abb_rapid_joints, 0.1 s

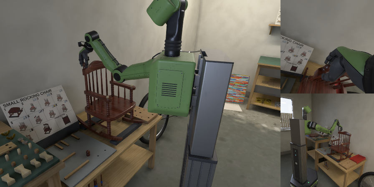R joints 62 25 78 -107 19, 646 -400 493, 0 0 -100, 79 -61 0, 35, tips 15 22 125, 24 72 125, 6 72 125, -10 40 66. Torso joints 713. Base. Camera 17 767 838, 18 -90 -39, -98 -21 3
MoveAbsJ [61.9,24.7,78.1,-106.6,19.1], vmax, fine, tool0;
g_MoveTo 34.8;
Set_thumb [15.2,22.1,124.7];
Set_index [23.7,71.8,125.5];
Set_middle [6.4,72.0,125.1];
Set_ring [-10.0,40.1,66.0];
Set_torso [713.2];
Set_base [0.0,0.0,0.0];

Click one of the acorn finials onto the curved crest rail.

g_MoveTo 24.4;
Set_thumb [15.2,28.0,124.7];
Set_index [23.7,67.6,125.4];
Set_middle [6.4,67.0,125.0];
Set_ring [-10.0,40.1,65.5];
Set_base [0.1,0.0,0.0];
